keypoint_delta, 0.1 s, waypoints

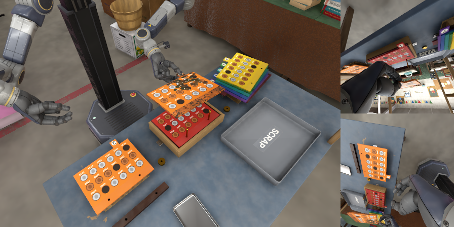R -335 514 414, 96 20 20, -20 98 -4, 19, tips 15 30 124, 24 64 125, 6 64 125, -10 40 66, -22 40 59. L 25 554 632, 70 -30 -65, 5 -89 46, 0, tips 14 -43 123, 22 -55 125, 6 -60 125, -10 -43 56, -22 -42 50. Base. Camera 727, -2 79 62, 100 2 0

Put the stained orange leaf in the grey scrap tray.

R500500500502495501500504501t500500500i500501500m500500499r500500500l500500500 L500500501500497502499505498t511459470i496523487m499525485r500501500l500500500 B500500500
